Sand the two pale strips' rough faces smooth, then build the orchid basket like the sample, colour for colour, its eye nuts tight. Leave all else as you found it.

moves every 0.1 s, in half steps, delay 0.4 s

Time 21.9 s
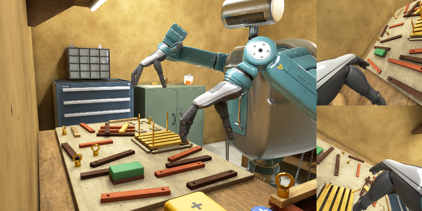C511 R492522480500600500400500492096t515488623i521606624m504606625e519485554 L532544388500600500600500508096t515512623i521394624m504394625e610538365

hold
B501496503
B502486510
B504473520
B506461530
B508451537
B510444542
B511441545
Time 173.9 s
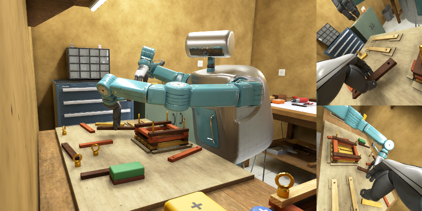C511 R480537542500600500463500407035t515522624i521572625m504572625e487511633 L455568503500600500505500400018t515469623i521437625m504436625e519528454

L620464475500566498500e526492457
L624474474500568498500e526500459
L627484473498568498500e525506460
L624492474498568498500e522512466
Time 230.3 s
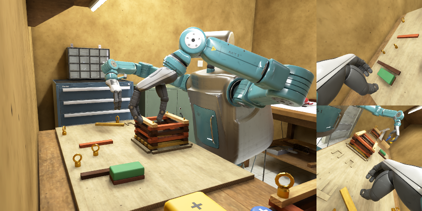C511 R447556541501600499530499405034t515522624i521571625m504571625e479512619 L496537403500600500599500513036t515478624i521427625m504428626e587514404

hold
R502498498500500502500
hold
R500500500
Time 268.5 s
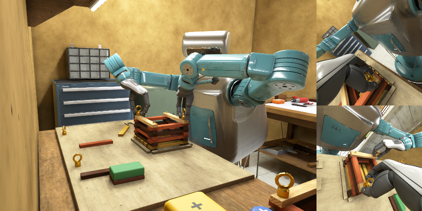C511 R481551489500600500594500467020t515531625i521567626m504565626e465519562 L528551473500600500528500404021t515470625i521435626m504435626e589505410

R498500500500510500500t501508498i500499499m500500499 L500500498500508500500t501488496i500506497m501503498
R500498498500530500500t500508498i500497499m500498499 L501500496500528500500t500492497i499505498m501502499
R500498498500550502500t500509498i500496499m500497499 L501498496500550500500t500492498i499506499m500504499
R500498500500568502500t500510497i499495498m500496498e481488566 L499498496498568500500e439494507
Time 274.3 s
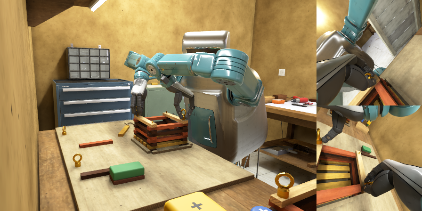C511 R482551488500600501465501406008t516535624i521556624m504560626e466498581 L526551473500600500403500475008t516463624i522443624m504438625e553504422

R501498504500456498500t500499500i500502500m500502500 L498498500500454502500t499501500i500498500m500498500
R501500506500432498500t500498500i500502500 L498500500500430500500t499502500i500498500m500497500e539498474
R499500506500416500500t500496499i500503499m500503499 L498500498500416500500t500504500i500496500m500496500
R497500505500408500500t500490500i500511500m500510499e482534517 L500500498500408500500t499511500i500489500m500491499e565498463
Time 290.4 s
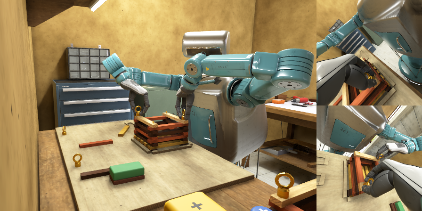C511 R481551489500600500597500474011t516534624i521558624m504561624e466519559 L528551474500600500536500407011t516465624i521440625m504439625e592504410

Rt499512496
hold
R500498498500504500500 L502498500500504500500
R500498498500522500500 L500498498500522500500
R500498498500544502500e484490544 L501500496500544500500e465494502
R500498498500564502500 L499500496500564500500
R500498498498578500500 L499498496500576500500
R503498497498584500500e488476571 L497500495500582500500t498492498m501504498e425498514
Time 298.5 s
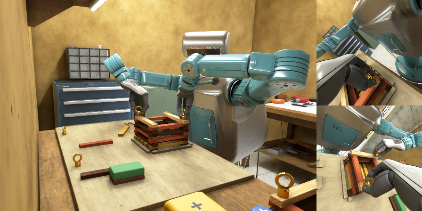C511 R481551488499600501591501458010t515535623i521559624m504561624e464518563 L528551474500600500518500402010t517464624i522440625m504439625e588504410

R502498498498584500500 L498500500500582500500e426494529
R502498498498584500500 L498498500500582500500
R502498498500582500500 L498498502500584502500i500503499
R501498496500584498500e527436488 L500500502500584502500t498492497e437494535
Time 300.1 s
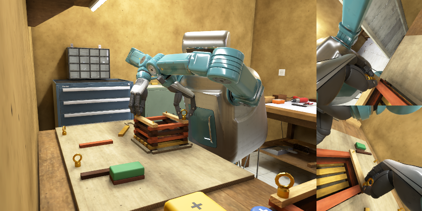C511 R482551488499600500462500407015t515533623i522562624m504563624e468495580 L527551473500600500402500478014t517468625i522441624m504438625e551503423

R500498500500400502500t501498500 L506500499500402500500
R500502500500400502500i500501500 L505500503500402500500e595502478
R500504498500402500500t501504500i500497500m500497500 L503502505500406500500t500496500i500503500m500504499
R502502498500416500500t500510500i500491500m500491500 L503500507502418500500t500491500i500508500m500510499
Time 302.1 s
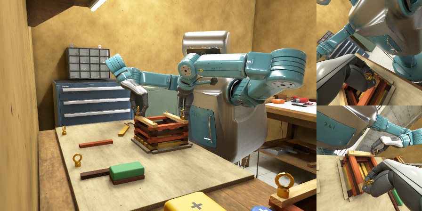C511 R481551489500600501585501447010t515535623i521558624m504561625e463519566 L528551473500600500506500400011t516464623i521440625m504437625e586504410

R502498498498584498500 L496500499500584500500e430496530
R502498498498584498500 L496500501498582500500t498495499i499504499
R502500498500584500500t501510497m501494497 L498500502498582500500t498497499i499503499e439494536
R501500496500580500500 L499500504500580500500t498494498i499504499m501504499
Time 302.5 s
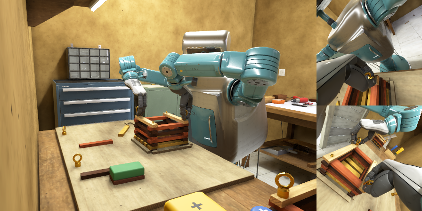C511 R482551489499600501540501408009t515535623i521558624m504561625e462512580 L527551473500600500448500414009t517463623i521441624m504438625e569503414

R499500496498572500500 L499500504500570500500t498492497i500505498
R499498496498556500500t500506498i500497499m500494498 L502500502500554500500t499494498i500503499m500503499e473496521
R498498498500532500500t500502500i500499500m500499500 L502498502500530502500t500498500i500501500m500501500
R500496500500506500500t500500499i500501500m500501500 L502496502500504502500t500501500i500499500m500499500
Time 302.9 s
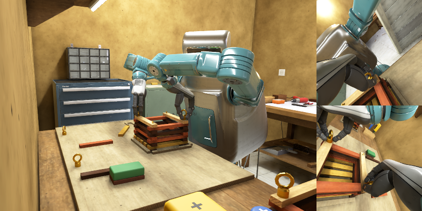C511 R482551488499600500480500402007t516537623i521557624m504562626e466499582 L527551472500600500409500460009t517464623i521442624m503439624e555503421

R502498502500474500500t500500499i500502500m500502500 L500498500500472500500t499501500i500498500m500498500
R501500506500446498500t500499500i500502500m500502500 L498500500500444500500t499502500i500497500m500497500
R499500506500424498500t500498500i500503500m500502500e478542536 L498500498500424500500t499502500i500497500m500497500e544500469
R497500505500410500500t500493501i500508501m500506500 L498500498500412500500t499506500i500492500m500494500
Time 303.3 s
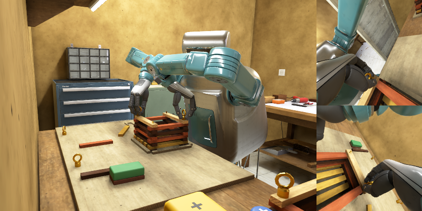C511 R482551487499600500444500417009t516536623i521556624m504562625e469493576 L527551473500600500400500498010t518465624i521442624m504439625e548502425

R497500503500406500500t500490501i500512501m500508500 L500500498500406500500t499509500i500489500m500493500e570500462
R496500501500406500500t500491501m500505500 L502500498500406500500
R496500501500404500500i500505500 L506500499500404500500t499505501i500496501e587500466
R496502499500400500500t500497501 L504500499500402500500
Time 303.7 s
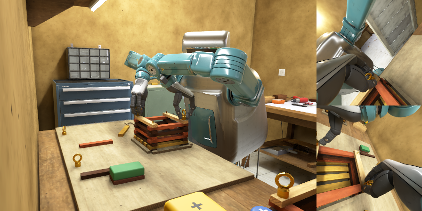C511 R482551488500600501474501403013t516534623i521560624m504565626e466499581 L526551473500600500407500464015t517468624i521439625m504436625e554503422

R497502497500400500500 L504500501502402500500e597502476
R498500498500402502500t500503500i500498500m500497499 L505500505502404500500t500496500i500502500m500502500
R502502498500412502500t500509499i500493500m500491499 L504500509500416500500t500491500i500507500m500508500
R502502498500428500500t500513500i500489500m500488500 L502500509500430500500t500487500i500512500m500512500
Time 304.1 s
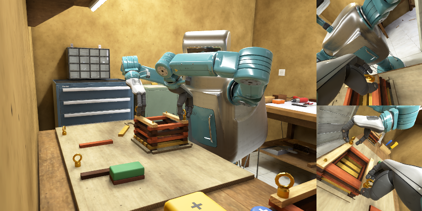C511 R481551489500600501541500409032t516524624i521571625m504572626e462512580 L527551473500600499451500413033t516476624i521428625m504429625e570503414

R500502500500458500500i500489500m500489500 L501500506502458500500t500495500i500512500m500511500
R502500500500484502500t500502499i500500499m500501499 L502498502502484500500t500495500i500506500m501505500
Rt500506497i500500499m500503499 Lt500497499i500501499m501500499
Rt501511495i499498498m500502499 Lt501491497i500503498m500501499
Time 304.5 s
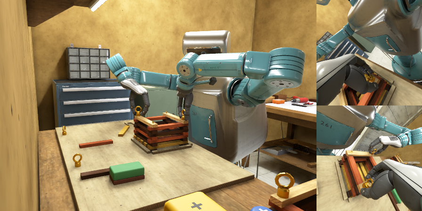C511 R481551488500600500590500457027t516527624i521569625m504568625e464519564 L528551473500600500517500402027t515473625i521431626m504432625e588503410

R500500498t501512496i499495498 Lt501487495i499506497m500503498
Rt501513496i500494498m500497499 Lt500490497i499505499
R502500498500506500500i500496499 L500498500500506500500t500489496i500505498m500504498
R502500498500526500500t500511497e490490525 L498498498500524500500t500488496i500506498
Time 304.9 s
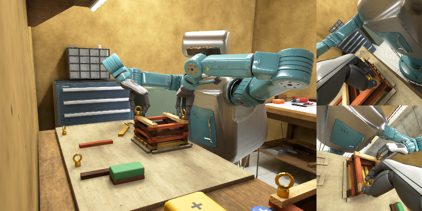C511 R481551488500600500597499475016t516531624i521562625m504563624e466520558 L528551474500600500536500407013t515467625i521441626m504439626e592504410

R500500498500548502500 L499500496498546500500i500507498m500504498
R500498498500566502500t500512497i500496499m500498500 L499498496498566502500t500488496m501505498
R500498498500578502500 L499498496500578500500i499506498
R500500498498584500500t501509497i500496499e488474571 L497498495500584498500e422494518
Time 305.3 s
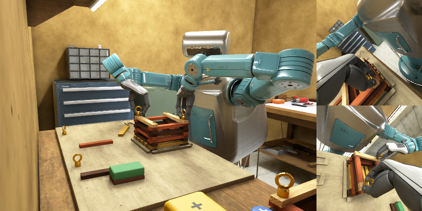C511 R481551488500600500597500474011t516534623i521559623m504561624e466520558 L528551474500600501534500406010t516465624i521441625m504440625e592504410

R502500498498584500500t501507498i499497500m500499500 L497498497500584500500t498492497i499504498
R502498498498584500500t501509497i499496499m500498499 L498498500498584500500t498494498i500503499m500505498
R502500498498584500500t502510497i499495498 L498500500498582500500e424494528
R502500498498584500500t502511497i500494498 L498500500498582500500t498492498i500504499
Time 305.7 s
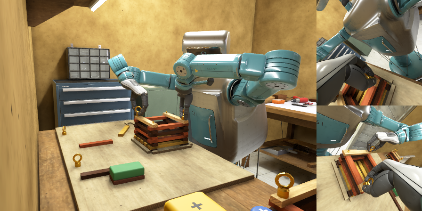C511 R481551488499600501576501435010t515535624i521560624m504561624e462517570 L528551473500600500492500400008t517463623i521442625m504439625e582505411

R502498498500582500500t502512496i500493498m501496499 L498498500500584500500t498493498i499503499e433494532
R499500496500584498500 L500498500500584500500
R497500495498582500500 L500498502500580500500e447494535
R499498496498572500500t500509497i499496498m500495498e527452471 L502498502500570500500
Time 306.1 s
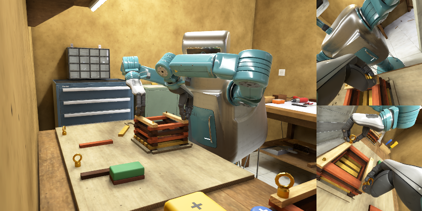C511 R481551488499600500525501403011t515535624i521559624m504561624e463508581 L527551473500600500436500423009t517464623i521442625m504439625e565504415

R497498497498556500500t500507498i499497499m500497499 L504498501498554500500t499494498i500502499m501503499
R497498497500532500500t500502500i500499500m500499500 L504496501498530502500t499498500i500501500m500501500
R498496500500506500500t499500500i500501500m500501500 L504496501500504500500t500499500i500499500m500499500
R500498502500474500500t500499500i500501500m500502500 L500498500500472500500t499500499i500497500m500498500
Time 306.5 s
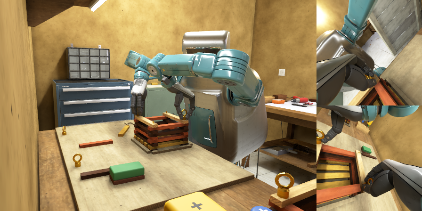C511 R482551488499600501466500406009t517536623i522558624m505561625e467496580 L527551473500600500404500474009t516465624i521443625m504439625e552504422

R499500506500446500500t500499499i500502500m500503500 L498500500500444502500t499500499i500497500m500497500e531496478
R499500506500424498500t500498499i500502500m500503500 L498500500500422502500t499501499i500496500m500497500
R499500506500410498500t499493500i500506500m500506500 L500500498500410500500t499506500i500493501m500494500
R497500503500406498500t499491501i500510500m500507500 L501500496500406500500t499509500i500490501m500491500e572502463
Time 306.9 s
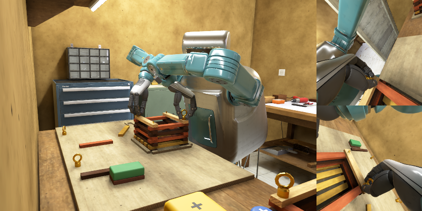C511 R482551487499600501444500417011t517534624i521559624m504561625e471491576 L527551473501600500400501498012t517468625i521443624m504440625e548503425

R496500501500406500500t498492501i500508501 L502500498500406500500i500491501m500493500
R496500501500404500500e487560466 L504500499500404500500t500505500m500497500e585502469
R496502501500400500500 L504500499502402500500
R500502500500400500500m500501500 L504500501502402502500e595502478
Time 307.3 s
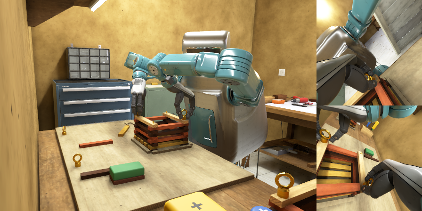C511 R482551488499600501491501400018t517531623i521563625m504565625e465501582 L527551473500600500414500449018t516470624i521438625m504435625e557504419

R500504498500402500500t500503500i500497500m500499500 L503502505500404500500t500498500i500503500m500502500
R502502498500412500500t500509500i500492500m500493500 L503500507500416500500t500492500i500508500m500508500
R504502499500428500500t500512500i500487500m500489500e523502431 L500500508502430500500t500489500i500513500m500512500
R502500500500458502500t500510500i500492500m500489500 L499500504502458500500t500490500i500506500m500511500
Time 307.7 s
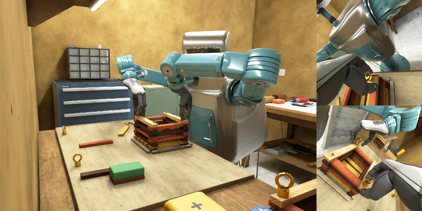C511 R480550489500600501557501418033t515523624i521571626m504571625e462514576 L528551472500600500468500405033t515477624i521429626m504429625e575504412

R500500500502484502500t500504500i500494500m500495500 L500498502t500497501i500506500m500505500
R500500500t500501499i500498499m500501500 L500500500500498500500t500498500i500501499m500499499
Rt500506498i499496498m500499499 Lt500499499i500503499m501502499
Rt501511496i499493497m500497498 Lt500494498i500506498m501504499
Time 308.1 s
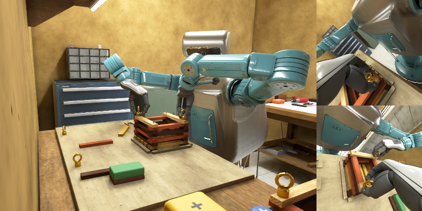C511 R481551488501600500595499468018t515531624i521564626m504565625e465518561 L528551474500600500529500404020t515471624i521437626m504436625e591505410

Rt500508498i499496499m500498499 Lt500494498m500505499
R500498498t500506498 Lt500493498i500507498m500505498
R501498496t500507498i500495499 Lt501492497
Rt500509497i500494498m500497499 Lt501490497i499508497m500505498
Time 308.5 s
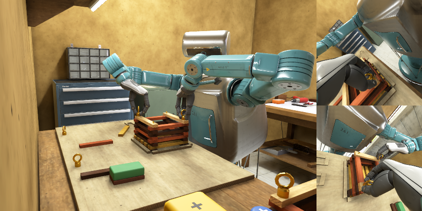C511 R481551489500600501597500475012t516533624i521558625m504561625e466518558 L528551474500600500536500407013t516467624i521439626m504438625e592505410

Rt500510497i500493498 Lt500493498i499506498
Rt500512496i499493497
Rt500513496i499492497m500496499
R500498498498508500500t500518494i499489496m501494498 L500498498500508500500t501487496i500509497m501505498
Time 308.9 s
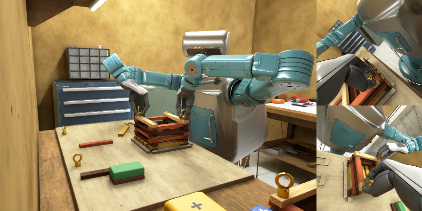C511 R481551489500600501597500475011t516534624i521558625m504561625e466518558 L528551474500600500535500406010t516466624i521441625m504440625e592505410

R500498498498526500500t501522491i499486494m501493497 L501500496500526500500t501486495m501506497e483494502
R500500500500546500500t501521492 L501500496498546500500t501485495i499510496
R500500500500562500500t501520492i499488495 L499498496498560500500i499509497m500507498
R500500498500570500500t499518493i499490496e484484564 L499500496500568500500t500488496m500508497
R500498498500572500500 L498500498500570498500t499488496
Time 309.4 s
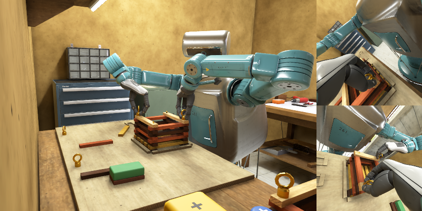C511 R481551488500600500595500470008t516535624i521557625m504560625e466518559 L528551474500600500531500405009t516465624i522442625m504440625e592505410

R500498498498574500500 L498500498500572498500t498489496m501507497e435492514
R500498498498574500500t499515494i500493497m500491496 L498500498500572500500i499507497
R500496498498574500500 L498500498500572500500t498490497
R500496498500574500500t499514494i499495498e512444529 L498500498498572500500t498491497i499506498e433496524
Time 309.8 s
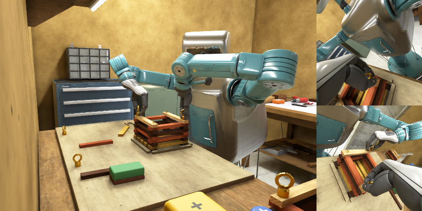C511 R482551489500600501574501432004t517538623i521553624m504561625e463517570 L528551473500600500487500401007t517464623i522443625m503441625e582504411

R500498498500572500500t499515495m501489496 L498500500498570500500
R500496498498572500500i499496499 L500498502500570500500t498488496e445494529
R500496498498572500500 L500498502500572500500t498486495i499507497
R500496498500572500500t500510496i500499500m500490496 L500498502500572500500t498485495m501507497e452492530
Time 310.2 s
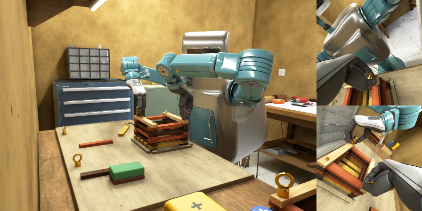C511 R482551488500600500529500404004t516538623i521552623m504562625e462510580 L527551473500600501439501421007t517464624i521444625m503441625e568504414

R500496498500568500500t500508497i500501500m500493497 L502498502500566500500
R498496498500560500500t500507497i500502500 L502498502500556502500t498486495
R498496498500544500500t500504499i500501500m500496499e522468474 L504498501500542502500t498492498i500503499m501504499
Rt500501500i500499500m500499500 L504496501t499499500i500501500m500501500
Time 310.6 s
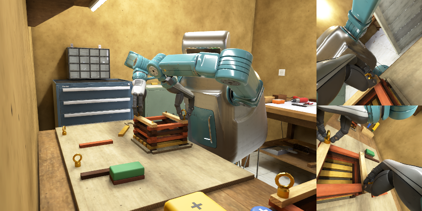C511 R482551488500600500484500401005t514537624i521552624m505562625e466498582 L527551473500600500410500456007t517465624i521445625m503442625e556503420

R500494502500494500500t500501500i500499500m500501500 L502496500498494500500t499501500i500499500m500499500
R501498504500464500500t501500500i500501500m500502500 L498498502498464500500t499500499i500498500m500498499
R501500506502438498500t500500499i500502500m500502500 L498500500500438500500t499500499i500497500m500497499e534498477
R499500506502420498500t500498500i500503500m500502500 L500500498500418500500t499501500i500497500m500497500
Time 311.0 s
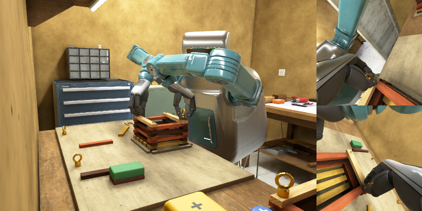C511 R482551487500600500444500417008t514535624i521554624m504562626e471490576 L527551473500600500400500498008t518466624i521445624m504442625e549503425

R499500506500410498500t500492500i500511500m500507499e462578522 L500500498500408502500t499508500i500490500m500491500e563500463
R495504503500404500500t501489500i500517500m500509499 L500500498500404500500t498510500i500487500m500489500
R493502503500400500500i500513501m500506500 L500500498500402500500i500490501m500492500e584504461
R496498499500400500500i500506501m500501500 L504498499500402502500m500497500
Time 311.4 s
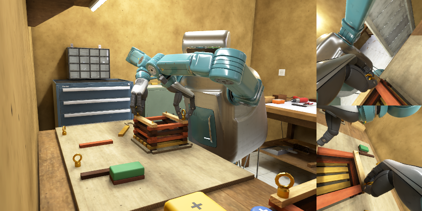C511 R482550488500600501472501404011t514534624i521556624m504565626e469493580 L527551473500600500405500468013t517468624i521442625m504439625e552503423

R498500500500400500500t500498501m500498500 L506500501500402502500e594500474
R496504499500400500500 L503502503502402500500
R498504498500404500500t500505500i500496500m500496500 L503502505502406500500t500495500i500505500m500504500e589502487
R503502497500418502500t500511500i500491500m500491500 L503500507502420500500t500489500i500510500m500510500
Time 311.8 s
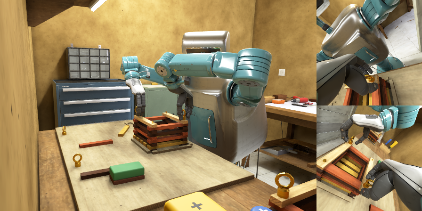C511 R481550489500600501540501408033t515524624i521571625m504573625e462509581 L527551472500600499450499414033t516477624i521430625m504428625e567504415

R504500499500440502500t500513500i500488500m500488500 L501498506502442500500i500513500m500512500
R502500500500470502500t500502500i500498500m500499500 L499498504500470500500t500491500i500506499m500507500
Rt501510496i500496498m500500498 L500500502500490500500t500498501i500505500m501500500
Rt502521491i499491495m500497497 Li500501500
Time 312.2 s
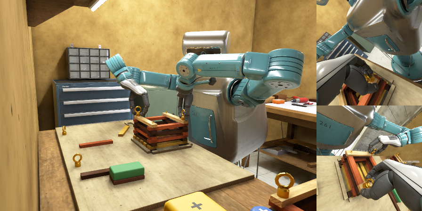C511 R481551488501600500590500456029t515525624i521569625m504570625e464518566 L528551473500600499517499401029t516475624i521432626m504431625e586504410

R500500498t503530486i499484493m500492496 L500500498t500493497i500507498m500505498
R502498498500500500500t503527488 Lt501481492i499512495m500509497
R503498497t501526489i500486495m500494498 Lt501479492i499513495
Rt499520491
